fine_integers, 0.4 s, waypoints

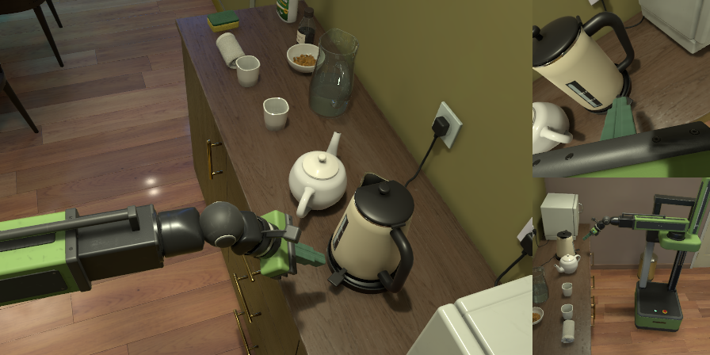R 127 -794 1002, 7 -72 -69, -98 8 -18, 0. Camera -358 -583 1858, 63 -13 -77, -15 -99 4
12703,-79376,100152,16469,-19358,8868,0

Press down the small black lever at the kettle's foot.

12738,-79334,92486,16362,-19230,9039,0
